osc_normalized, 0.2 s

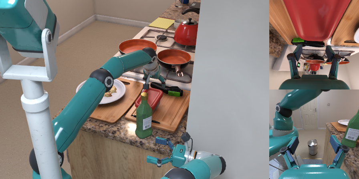R 429 177 119, -74 67 0, 67 74 0, 94. L 640 599 113, 34 33 -88, -70 71 -1, 74. Camera 56 -599 938, 31 78 -54, 93 -37 0

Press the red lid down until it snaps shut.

[0.000, 0.000, 0.000, 0.000, 0.000, 0.000, -0.97, -0.101, -0.063, 0.227, 0.000, 0.000, 0.000, -1.00]
